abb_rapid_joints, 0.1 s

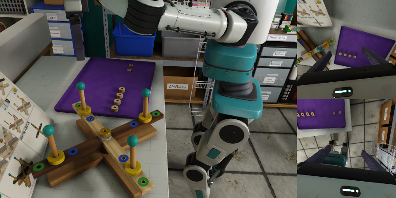R joints 140 38 -92 115 -42 98 -100, 277 -128 347, 0 0 -100, 0 -100 0, 128. L joints 105 44 -88 70 -83 106 61, 544 327 239, 0 0 -100, 55 -83 0, 128. Torso joints 385. Base. Camera 102 991 568, 22 -79 -57, -95 -29 3
T_ROB_R: MoveAbsJ [140.2,38.1,-92.1,115.2,-41.6,98.4,-99.7], vmax, fine, tool0;
T_ROB_R: g_MoveTo 128.0;
T_ROB_L: MoveAbsJ [105.4,43.8,-88.0,69.7,-83.5,105.7,60.8], vmax, fine, tool0;
T_ROB_L: g_MoveTo 127.5;
Set_torso [385.4];
Set_base [0.0,0.0,0.0];

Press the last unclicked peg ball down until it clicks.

Stop;
